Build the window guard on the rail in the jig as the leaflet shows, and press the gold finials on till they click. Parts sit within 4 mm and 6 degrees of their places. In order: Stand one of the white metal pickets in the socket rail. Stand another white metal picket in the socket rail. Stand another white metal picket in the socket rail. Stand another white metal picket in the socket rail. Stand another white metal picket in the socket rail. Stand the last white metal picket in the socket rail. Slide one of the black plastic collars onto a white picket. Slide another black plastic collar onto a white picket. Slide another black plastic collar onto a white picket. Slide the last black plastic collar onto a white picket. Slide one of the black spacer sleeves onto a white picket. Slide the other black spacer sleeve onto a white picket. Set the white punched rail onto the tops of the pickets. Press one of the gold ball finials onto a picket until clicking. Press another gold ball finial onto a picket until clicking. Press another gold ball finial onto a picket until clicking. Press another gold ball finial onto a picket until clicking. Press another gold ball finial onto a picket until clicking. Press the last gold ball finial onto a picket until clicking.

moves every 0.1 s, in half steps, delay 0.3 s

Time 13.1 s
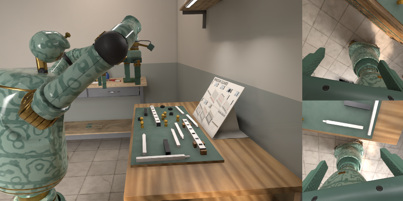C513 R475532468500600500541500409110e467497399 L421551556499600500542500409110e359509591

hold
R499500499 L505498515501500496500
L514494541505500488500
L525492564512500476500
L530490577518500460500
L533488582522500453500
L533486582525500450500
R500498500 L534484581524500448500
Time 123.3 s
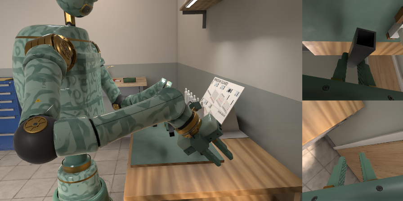C513 R542573377568573503571435471028e439540345 L515583464513576436597477491020e449570533

L540442504548536443500
L540442504551536449500
L538442503552536453500
L538442503558536456500
L540440504562534460500
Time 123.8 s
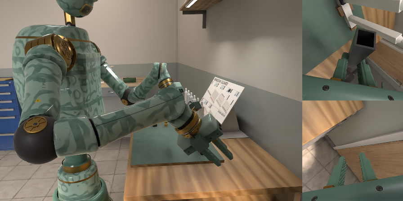C513 R542573377568573503571435471028e440540345 L525567464541582460561443446020e462562533

L540438504564532464500
L540436504564532469500
L545432501560526477500
L548434501548520484500
L540460499527512492500
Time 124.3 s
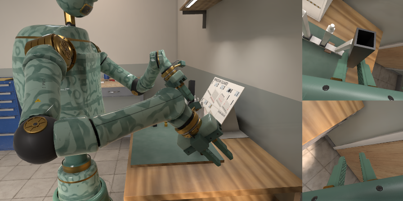C513 R542573377568573503571435471028e440540345 L536551465563577489517472406020e476547530

L527490500510504495500
L513502501
L503502500
hold
hold
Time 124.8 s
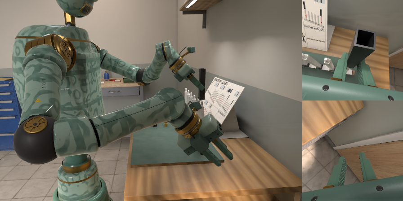C513 R542573377568573503571435471028e440540345 L547541465571571502503500400020e484533525

L499504501
L499508501500498500500
L499516501
L499522499
L500524500
L499522501
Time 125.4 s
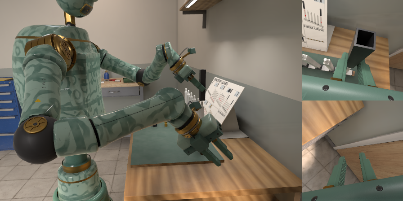C513 R542573377568573503571435471028e440540345 L547542465571571503504500400020e484534525

L499518501
L499514501
L499514499
L499516499
L499534499e496506510
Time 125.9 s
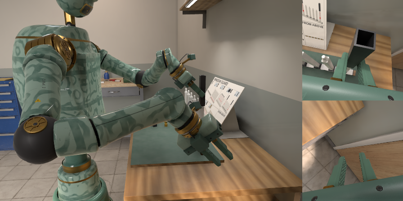C513 R542573377568573503571435471028e440540345 L547548465571571503504500400020e483536526

L499554501
L499566501
L499572501
L499574499
L499576499e489518506
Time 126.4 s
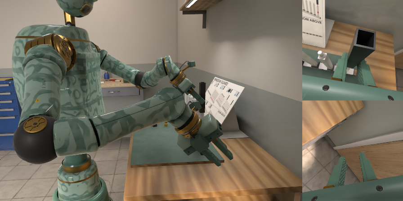C513 R542573377568573503571435471028e439540345 L547557465571571503504500400020e482539528

L497574500e490516507
L499574501e489516503
L499570501e487516499
L497560500e490514496
L497546500
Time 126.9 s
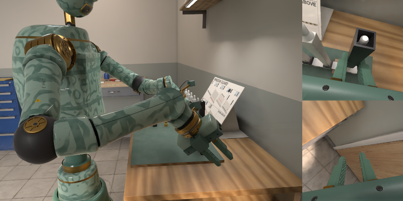C513 R542573377568573503571435471028e440540345 L547579465571571503504500400020e477545529

L499530501
L500512500
hold
hold
hold
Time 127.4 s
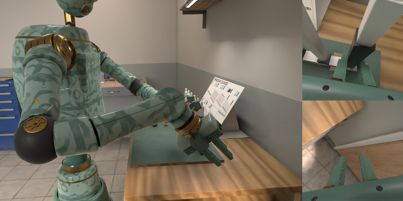C513 R542573377568573503571435471028e440540345 L547592465571571503504500400020e476548528

hold
L497500500500500500512
hold
hold
L500498500
L487486499
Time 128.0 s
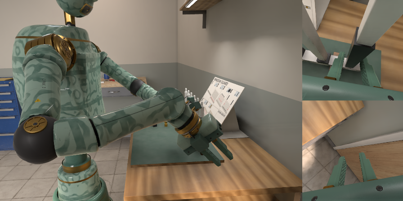C513 R542573377568573503571435471028e440540345 L547593465571571503504500400032e476548528

L463464498
L439458504499498501500
L420466510496494502500e474530525
L416480534490488505500e463538539
L422496572482480511500e450542565
L433506601474470516497e439540580
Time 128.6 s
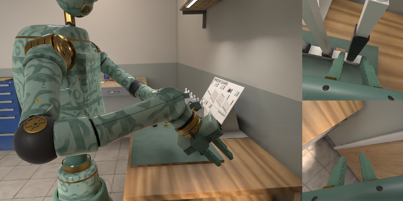C513 R542573377568573503571435471028e440540345 L539587465570571502504499400032e473551531

L435510617467460521500e428538583
L438512620467454524500e425532578
L440510620468450525500e423522573
L440510620468446525500e423512571
L440510620471444525500e427500572
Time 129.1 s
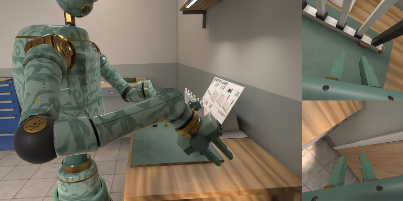C513 R542573377568573503571435471028e439540345 L519585485561579501527481406029e459561549

L439510621474444525500
L440508620477444525500
L439508618478442526500
L439508621481442526500
L440508620484442526500
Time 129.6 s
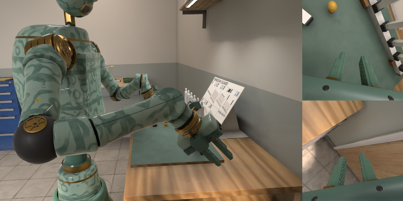C513 R542573377568573503571435471028e439540345 L501588520538592501576469443029e434561574

L439506618487440526500
L438506620490442526500e436422566
L439506621494444524500e437422553
L442508618496454521500e436430539
L445512615498468514500e433452519
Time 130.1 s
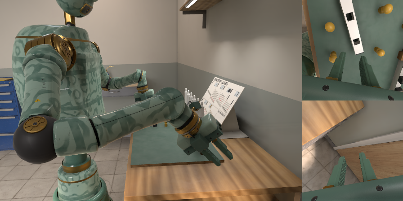C513 R542573377568573503571435471028e439540345 L486590549517599500598483491029e419548591

L454522602500480508500e439484501
L469530577500490506500e456508489
L483526547
L492514520
L497504506
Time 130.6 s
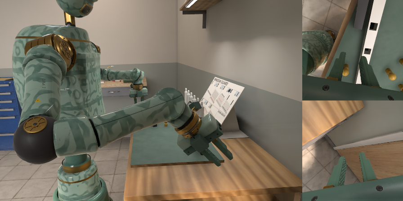C513 R542573377568573503571435471028e439540345 L472593580502600499596499527029e401534599

L499500501
hold
L500510500
L500530500
L499544501
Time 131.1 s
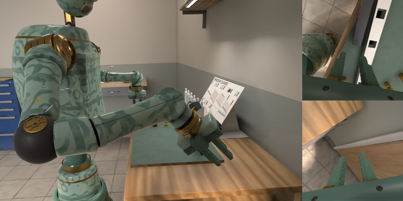C513 R542573377568573503571435471028e439540345 L469597586500600499596500528029e398536597

L499550501
L500542500
L499532499e499526483
L501520501
L504508507
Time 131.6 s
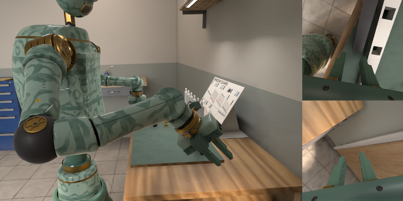C513 R542573377568573503571435471028e440540345 L469607586500600499596500528029e398541595

L503500514
L498498520
L494498524
L492500526
L492500526
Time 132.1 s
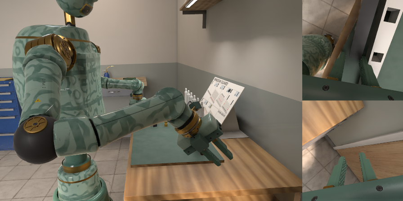C513 R542573377568573503571435471028e440540345 L470610588500600499596500528029e399544593

L492498526
L492500520
L496502510
L499500501500498500471
hold
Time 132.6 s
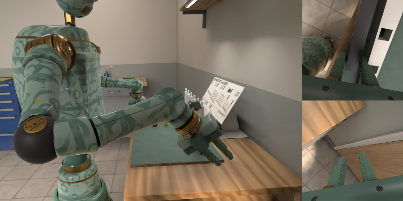C513 R542573377568573503571435471028e440540345 L468610595500600499596500528029e397543593

L500500500
hold
L500482500
L501450499
L510420493501506499500e502458524
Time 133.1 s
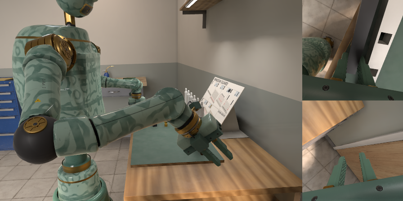C513 R542573377568573503571435471028e440540345 L468610595500600499596500529020e397543593

L522396482501514496500e514450529
L535394475503534491500e516456526
L544408470505564483500e513482512
L546426472509582476500
L539444476513584474500
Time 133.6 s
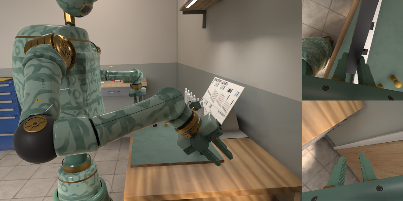C513 R542573377568573503571435471028e439540345 L471591593504600500598496521020e397535598

L536454476519584474500
L536458479523584475500e499532483
L536458479529584475500e502536480
L535458478532582475500e504532481
L535458478536580473500e504528484
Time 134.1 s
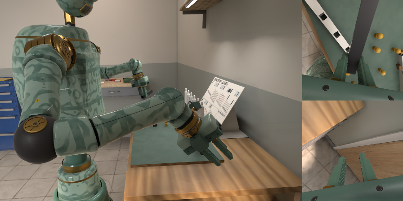C513 R542573377568573503571435471028e439540345 L483574586527596501582478447020e398535598

L536456479540580475500e508526486
L536456479546576474500
L536458476549574474500
L536458476553572476500
L536456476556568475500e514520488
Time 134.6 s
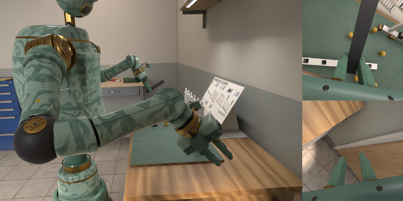C513 R542573377568573503571435471028e440540345 L493563580551586502516493402020e400543594

L536458476559566475500
L537460475563564474500
L537460475567560475500
L537460475569554476500
L537462475573552475500
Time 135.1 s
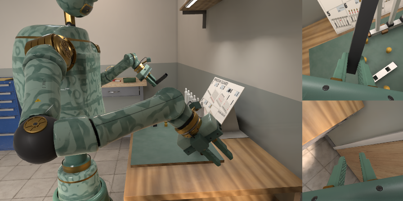C513 R542573377568573503571435471028e440540345 L503551574571570503458546422020e403548591

L537464475573548475500e511498502
L539464473576544475500e516494507
L539464473578540475500e520484511
L540464472581536477500e525478518
L540466472583532476500e527476517
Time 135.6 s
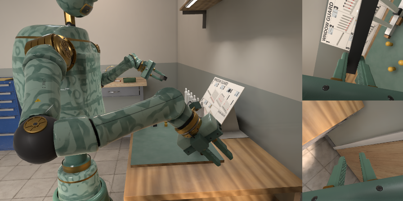C513 R542573377568573503571435471028e440540345 L513541567587549504451587494020e407547592

L540466472585528476500e530478515
L537468472584524477500e534482510
L543468469587520477500
L548468466587514477500
L557466460580510479500
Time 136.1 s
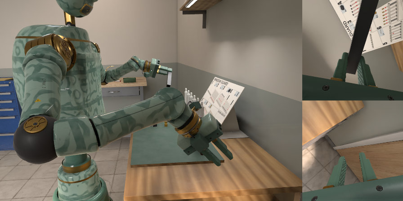C513 R542573377568573503571435471028e440540345 L525532559597525505480567571020e414542596

L569466452566506482500
L566478455548502487500
L547502470
L524514486504502498500
L508510497
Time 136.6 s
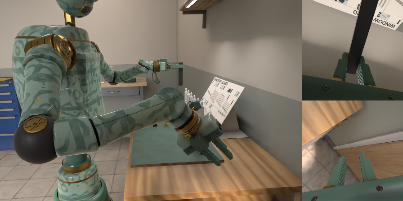C513 R542573377568573503571435471028e440540345 L540523548600502504496505600020e432542594

L500504500500500500500
hold
L500500500
hold
L500504503
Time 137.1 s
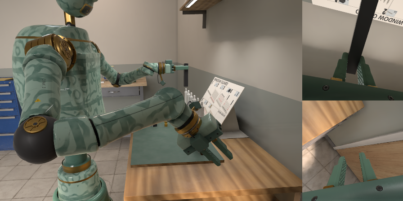C513 R542573377568573503571435471028e440540345 L545525545600500504496500600020e438545589

L500508503
L501508501
L500512500
L499518499
L499524499
L500524500
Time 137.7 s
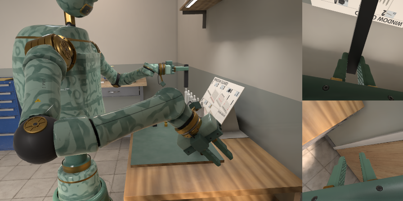C513 R542573377568573503571435471028e440540345 L546526545600500504496500600020e438545589

L499522501
L499518501
L500512500
L499512499
L499524499e488516489
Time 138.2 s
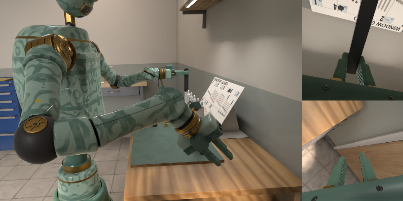C513 R542573377568573503571435471028e440540345 L546533545600500504496500600020e436548588

L500544500
L499562501
L499572501
L500576500
L499576499
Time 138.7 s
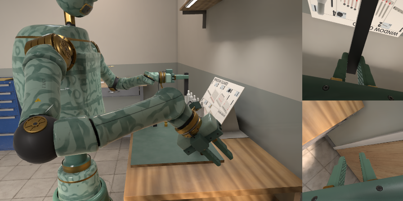C513 R542573377568573503571435471028e439540345 L546539545600500504496500600020e433551586

L499576499
L500574500
L500572500
L497568500
L499554501
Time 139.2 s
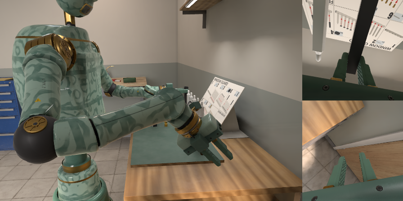C513 R542573377568573503571435471028e439540345 L546560545600500504496500600020e428559579

L499540501
L500522500
hold
hold
L500500500499500501513
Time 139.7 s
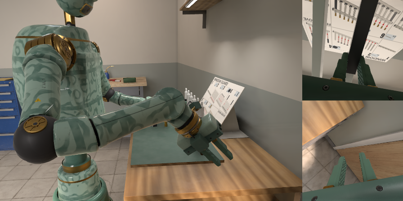C513 R542573377568573503571435471028e439540345 L546577545600500504496500600020e425566571

hold
L499500499500500500500
hold
L493498502
L468498503
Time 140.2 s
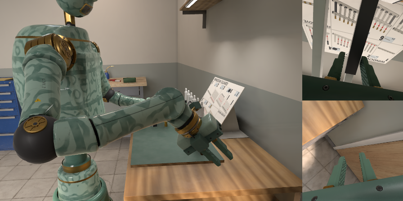C513 R542573377568573503571435471028e439540345 L546577545600501504496501600033e425565571

L438502508496500502500
L417506527481502512500
L414510545461504524500
L427514546446502534500
L445514539439498542516
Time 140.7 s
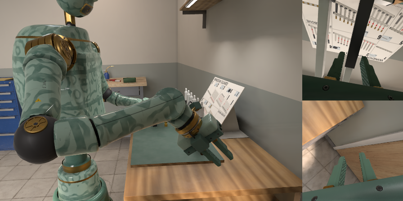C513 R542573377568573503571435471028e440540345 L539578546600501504496502600033e419565573

L456514535438492543500
L456514535438488546500
L455514537439484550500
L453514538441480552500
L455514540445474553500
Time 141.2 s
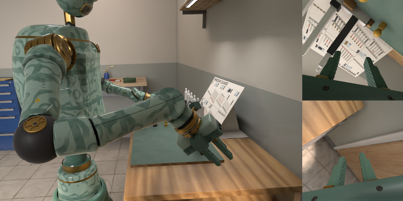C513 R542573377568573503571435471028e439540345 L520581557594533496487546588049e407546593

L453512538450470554500
L452510540452464554500
L450510541457462555500
L448510541461458557500
L448508541465456558500
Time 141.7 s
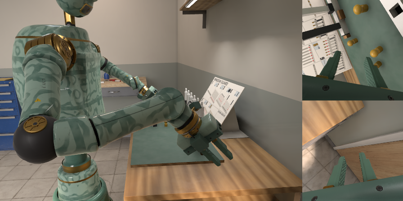C513 R542573377568573503571435471028e439540345 L508585567571569486444567549049e413515607

L449508540472454559500
L449506540477452557500
L439510547481452556500
L435516555486458550500
L449526543493474531500
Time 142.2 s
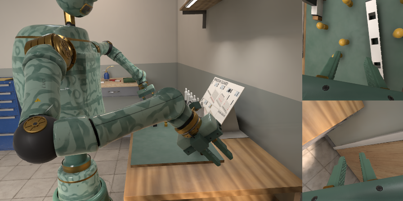C513 R542573377568573503571435471028e439540345 L493589579531593480405530493049e423491607

L468532528498488514500
L486522515
hold
hold
hold
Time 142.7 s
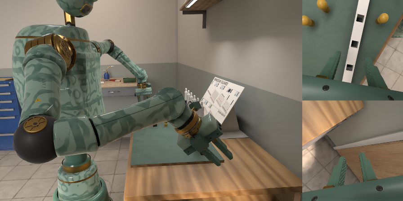C513 R542573377568573503571435471028e439540345 L480595589508597476406499467049e423493607

hold
L492488517
L488480533
L490494529
L492514517
L496516507
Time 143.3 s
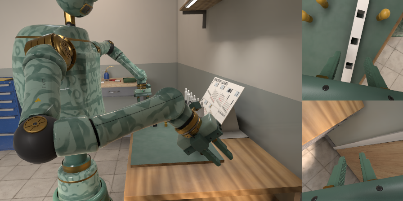C513 R542573377568573503571435471028e439540345 L479595591508597477406499467049e423492607

hold
hold
hold
hold
L500520497
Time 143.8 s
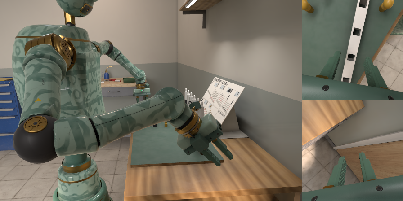C513 R542573377568573503571435471028e439540345 L478596595508597476406499467049e421493607

L500542494
L499550499e438636497
L500548503e447626486
L500540500e478580485
L503528497
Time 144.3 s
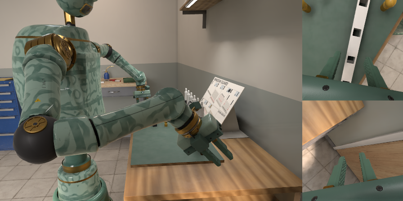C513 R542573377568573503571435471028e439540345 L478600594507597476406499467049e418501608

L501516499501500501500
L500504500501500501460
L497500500501500499460
L499500499501500499460
L499500499500500500490
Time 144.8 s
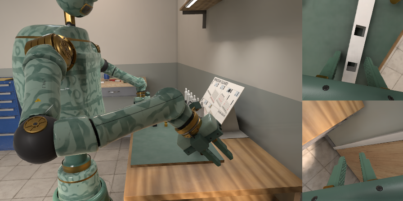C513 R542573377568573503571435471028e439540345 L478609594507597476406499467049e411521605

L501494499500500500490
L504470496500500500490
L511438488
L524416468
L541410445499504501500
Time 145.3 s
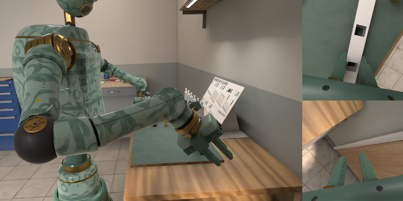C513 R542573377568573503571435471028e439540345 L478609594507597477406499467025e411521605

L551412433499506501500
L556422432499508499500
L561426426497510497500
L564424420499510499500
L565426419499510499500
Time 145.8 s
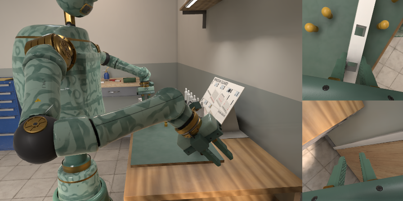C513 R542573377568573503571435471028e439540345 L486589584506597478405499469025e415512607

L564428420499510499500
L564432420499512499500
L565436416497512497500
L568442413496510499500
L570448410497510500500
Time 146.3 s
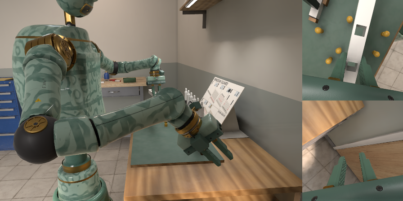C513 R542573377568573503571435471028e440540345 L503570563504597478402499478025e434527600

L572454408499512499500
L573460407499512499500e592492422
L573466407497510497500
L572468406497508497500
L569474411500506497500
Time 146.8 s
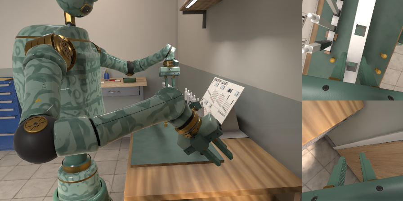C513 R542573377568573503571435471028e440540345 L522556539501597477401498489025e462526586

L561484420500504497500
L543502442
L524516468
L510516490
L501508499
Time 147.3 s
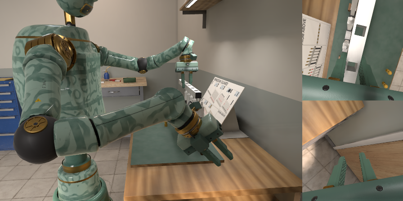C513 R542573377568573503571435471028e440540345 L541549515499597477400499497025e482520561

hold
hold
L500502503
L499508504
L499514504
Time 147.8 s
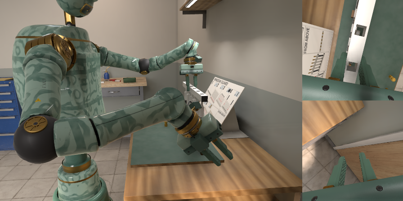C513 R542573377568573503571435471028e439540345 L544552510500597476400500497025e484522556

L499518501
L499522499e496520493
L499522499
L499518501
L499512501
